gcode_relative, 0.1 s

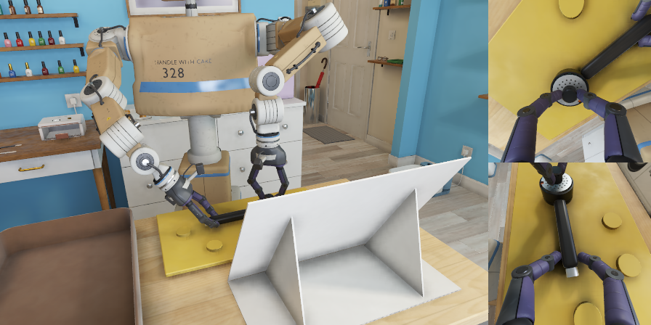R 438 61 30, -7 64 -76, 99 11 0, 25, tips 0 -21 146, 0 20 147. L 391 209 64, 0 0 -100, -36 -93 0, 19, tips 0 18 146, 0 -18 147. Base. Camera 1210 140 501, -92 1 -38, 2 100 -4

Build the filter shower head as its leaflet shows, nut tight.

T1 G91 G1 X0.0 Y0.0 Z0.0 A0.0 B0.0 C0.0 S24.4
T2 G91 G1 X-0.4 Y0.2 Z0.0 A0.0 B0.0 C-10.5 S4.7
